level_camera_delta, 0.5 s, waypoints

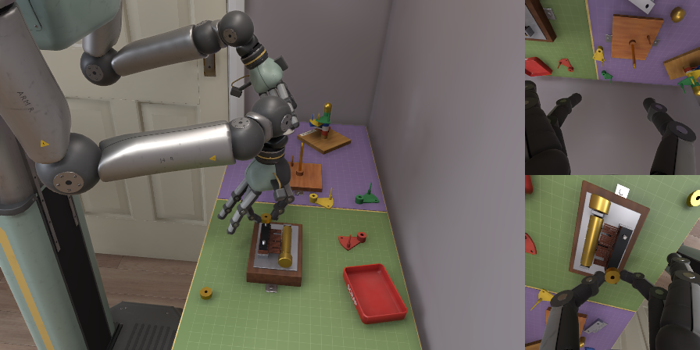R 24 573 694, -1 100 0, -95 -1 -31, 20, tips 0 -19 145, 23 83 143, 0 18 146, -23 91 138. L 82 443 927, 57 82 -7, 10 1 100, 92, tips 0 56 145, 23 -102 129, 0 -54 147, -23 -102 129. Base. Camera 666, 2 56 83, 100 -3 0

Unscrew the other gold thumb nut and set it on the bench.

R446487456500523500484t500505499i500501499m500494498r500493504 L500500500500500500501t500500500i500499499m500499500r500499499 B500500500
